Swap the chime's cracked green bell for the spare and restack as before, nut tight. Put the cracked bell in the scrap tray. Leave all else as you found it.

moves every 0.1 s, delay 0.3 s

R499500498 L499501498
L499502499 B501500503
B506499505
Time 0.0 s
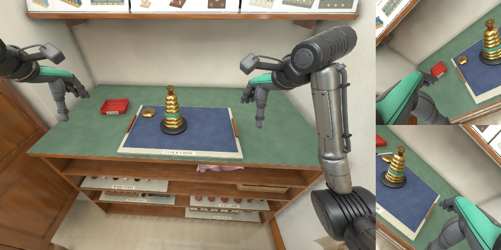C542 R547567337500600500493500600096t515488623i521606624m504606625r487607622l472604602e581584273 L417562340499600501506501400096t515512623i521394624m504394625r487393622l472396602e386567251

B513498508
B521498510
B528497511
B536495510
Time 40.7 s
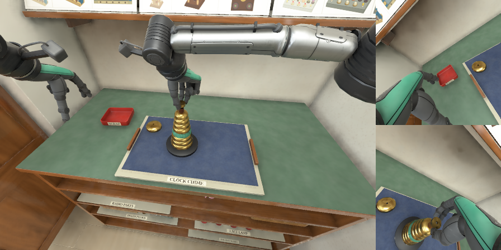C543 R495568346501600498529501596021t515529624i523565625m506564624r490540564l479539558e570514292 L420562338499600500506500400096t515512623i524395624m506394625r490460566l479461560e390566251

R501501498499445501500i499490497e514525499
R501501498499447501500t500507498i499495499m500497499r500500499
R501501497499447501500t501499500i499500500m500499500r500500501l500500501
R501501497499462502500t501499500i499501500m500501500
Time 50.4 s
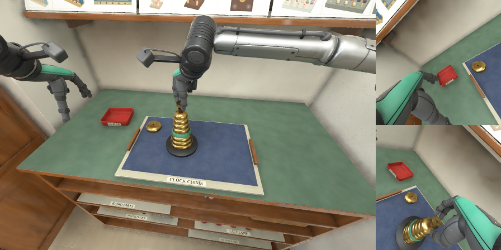C543 R495568346500600497483503599030t515524624i524571625m506569625r490542557l478540553e582517290 L420562338499600500506500400096t515512623i524395624m506394625r490460566l479461560e390566251

R500501496500536499500t500499500i500495500m500496500
R500500497500515499500t501500500i501500500m500501500
Rt501507498i500497499m500498499r500500499l500500499
Rt502515496i499494498m500495498r500500497l500500497
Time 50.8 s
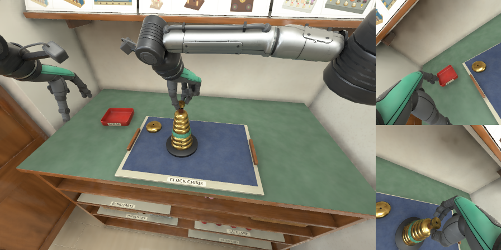C543 R495568346500600498560501580024t515527624i523567625m506566625r490540566l479539559e561514293 L420562338499600500506500400096t515512623i524395624m506394625r490460566l479461560e390566251

Rt502519495i498491497m500492497l501500497
R500500499500485500500i499491497r500500497
R500500499500463500500t501516496i499490497m500494498r500500497l501501497
R501499499500446501500
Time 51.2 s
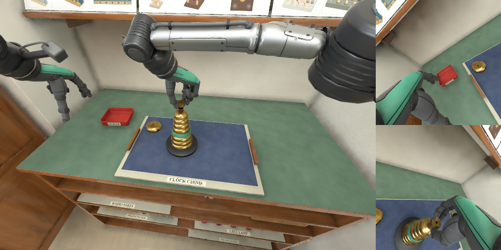C543 R495567346500600499570501571021t515528624i524566625m506564624r490540565l478539559e557513293 L420562338499600500506500400096t515512623i524395624m506394625r490460566l479461560e390566251

R501498499500441501500r500500497e548509495
R501499499500440501500t503516495r500500497l500500498
R501499498500440500500
R501501498499441501500t504516495r500501497l500500498e529523495
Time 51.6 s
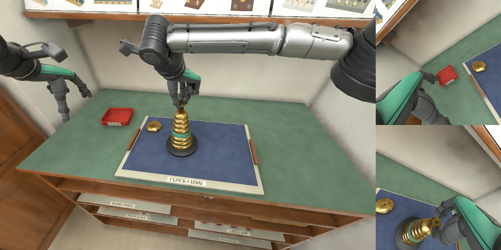C543 R495567346501600498534501594020t514530624i524565625m506564624r490540561l479540555e568514292 L420562338499600500506500400096t515512623i524395624m506394625r490460566l479461560e390566251

R501500498499444501500
R501500498499447502500
R501501498500448502500r500501499l500501499
R500501498499451502500
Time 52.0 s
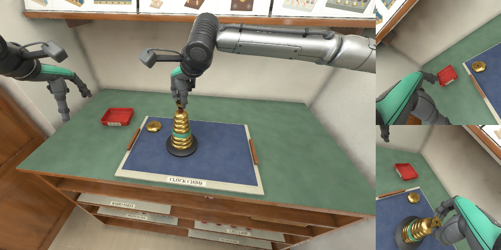C543 R495567346502600498454503589019t514530624i524565625m506564624r490540558l479540553e586519288 L420562338499600500506500400096t515512623i524395624m506394625r490460566l479461560e390566251

R500501497499468501500
R500501496499486501500r499501499l500501499
hold
hold
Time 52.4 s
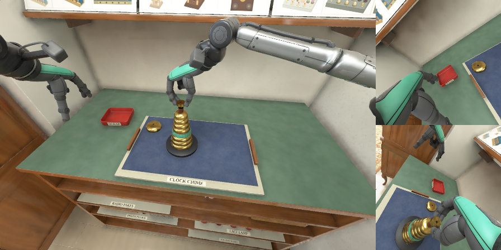C543 R495567346501600499407501537019t515530624i524566625m506564624r490541557l478541551e588528289 L420562338499600500506500400096t515512623i524395624m506394625r490460566l479461560e390566251

R501489496 L514500500500502500500t500497501i500506501m500503500
R503479495500501500500e491491503 L529501502500504500500t500492501i500511501m500508500
R507479491500505500500 L544501505500506500500t500488501i500514501m500512500
R512488488500510500500 L551501506501506500500t500488501i500512500m500512500
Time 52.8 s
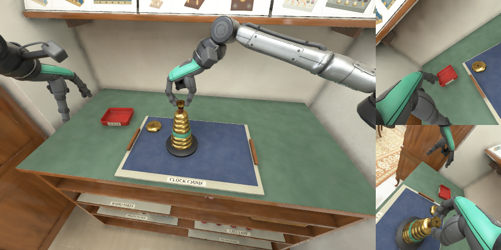C543 R495567346500600499403500525019t515530624i524566625m506564624r490542556l478542551e587530290 L420562338499600500506500400096t515512623i524395624m506394625r490460566l479461560e390566251

R518498482500515500500 L556501508501507499500t500488500i500510500m500512500
R523503479500518500500 L556502508500507499500t500490500i500504500m500510500
R523512479500518500500 L556502508500507500500t500496500i500504500m500505500
R519518482500516499500 L555502508500507500500i500501500m501500500
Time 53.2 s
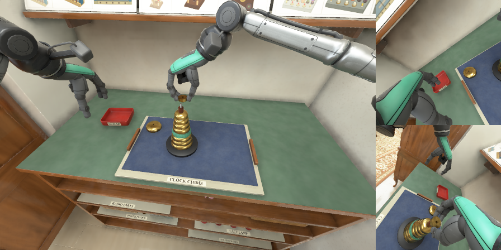C543 R498561344500600499405501531019t515530624i524566625m506563624r490542556l478542551e590525288 L435562341499600500499500400079t515501624i524409626m506405625r490460566l479461560e396567259

R513520487500516499500 L555501508501507499500t500490500i500506500m500504500r500499498l500500498
R509519490500517500500 L552501508501507499500t500499500i500501500m500502500r500499500l500500499
R507520492500518500500 L544501506501506499500t500494500i500504500m500504500
R507523491499519500500 L533501504500504500500t500503500i500498500m501500500r500500501
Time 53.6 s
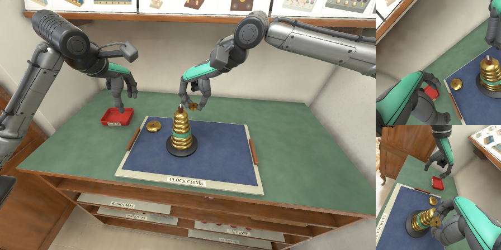C543 R506564337500600499415501553019t515530624i524566625m506563624r490542556l478542551e601525281 L457563345499600500489500401064t515493625i524415626m506414625r490460566l479461560e408567270

R507527491500520499500e499504502 L519501500500502500500m500499500l501500501
R507530491500521499500e496504504 Lm500499500
R507532492500521500500 L500501498
R506533492500521500500
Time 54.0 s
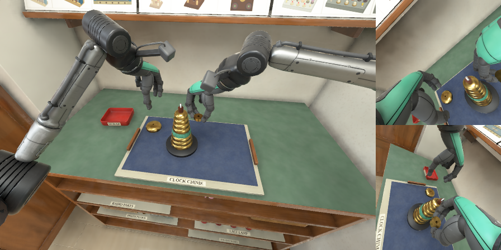C543 R510572334500600498431501572019t515530624i524566625m506563624r490542556l478542551e605527278 L475563348499600500481500402056t515488625i524418626m506416625r490459566l478461559e419566277

R507536491500521500500
R507535492500521499500
R508535492500521499500
R507534492500520499500
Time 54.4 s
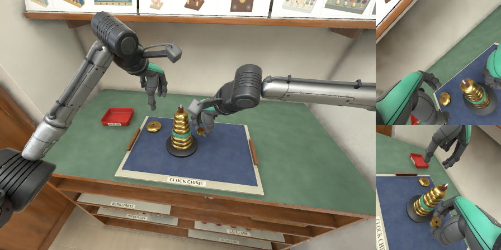C543 R513585331500600498454502589019t515530624i524566625m506563624r490542556l478542551e606529278 L477563349499600500480500402060t515491625i524416626m506416625r490460566l479461560e420566278

R505529492500517500500e488513510
R504522494501513500500e489509509
R503512496501507500500
hold
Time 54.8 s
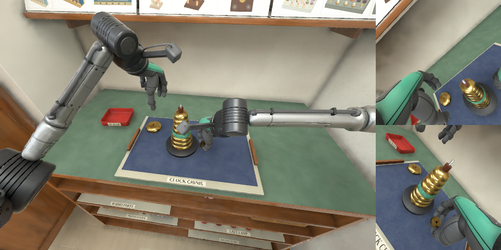C543 R516599329500600498482502598019t515530624i524566625m506563624r490542556l478542551e603535280 L477563349499600500480500402060t515491625i524416626m506416625r490460566l479461560e420566277

hold
L500500498
hold
hold
